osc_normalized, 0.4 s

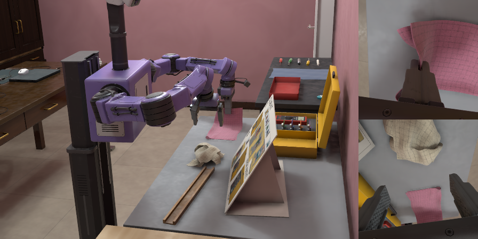R 390 -22 150, 4 37 -93, -100 10 0, 90. L 431 375 65, 1 6 -100, -9 -99 -6, 3. Base. Camera 622 -1750 756, -19 93 -32, 98 18 -4

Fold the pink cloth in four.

[0.000, 0.000, 0.000, 0.000, 0.000, 0.000, -0.92, -0.042, -0.383, 0.155, 0.337, -0.025, 0.000, 1.00, 0.000, 0.000, 0.000]
